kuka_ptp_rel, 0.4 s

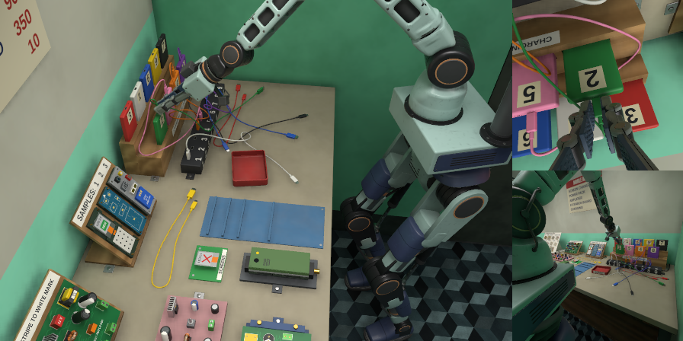R joints 19 42 7 99 30 -12 -32, 731 -184 189, 72 -23 -65, 29 96 -2, 11. Torso joints 398. Base. Camera 676 949 1044, -13 -69 -71, -98 18 0

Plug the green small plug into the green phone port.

PTP_REL {A1 -0.49, A2 -0.35, A3 -0.63, A4 0.05, A5 0.45, A6 0.57, A7 -0.14}
GRIP(26.6)
